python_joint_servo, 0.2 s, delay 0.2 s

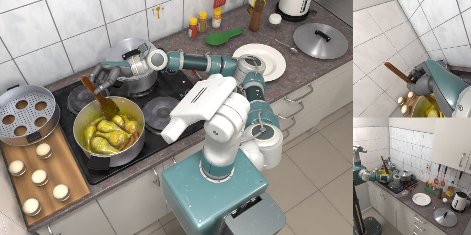R joints 74 37 -71 102 121 -25 32, 510 129 308, -41 87 -27, 87 46 15, 2, tips 16 39 124, 24 56 125, 4 55 124, -10 43 56, -22 42 51. Torso joints 764. Base. Camera -182 248 1084, 49 -30 -82, -52 -85 -1
arm.servo_j([1.300, 0.649, -1.234, 1.784, 2.115, -0.442, 0.566])
arm.gripper.move(0.002)
arm.move_thumb(0.016, 0.039, 0.124)
arm.move_index(0.024, 0.056, 0.125)
arm.move_middle(0.004, 0.055, 0.124)
arm.move_ring(-0.010, 0.043, 0.056)
arm.move_little(-0.022, 0.042, 0.051)
torso.move(0.764)
base.move(0.000, 0.000, 0.000)

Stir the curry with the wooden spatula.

arm.servo_j([1.449, 0.597, -1.360, 1.695, 2.058, -0.442, 0.808])
arm.gripper.move(0.000)
arm.move_thumb(0.019, 0.069, 0.109)
arm.move_index(0.021, 0.043, 0.120)
arm.move_middle(0.005, 0.039, 0.115)
